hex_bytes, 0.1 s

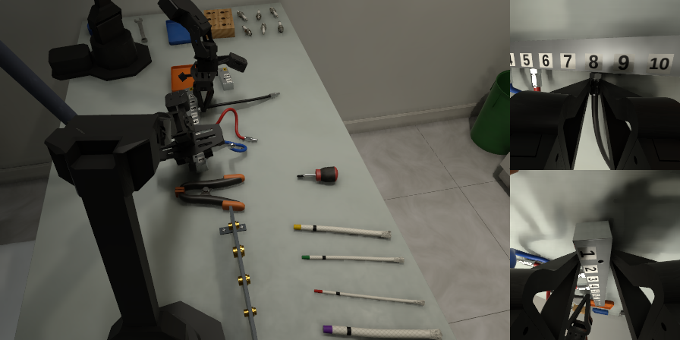R -135 650 598, 8 90 43, -97 18 -19, 30. L -136 645 773, -2 97 -26, -13 25 96, 10. Camera 672, 0 76 65, 100 0 0

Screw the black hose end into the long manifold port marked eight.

8008008008008008009C28008058019707FC86FE74
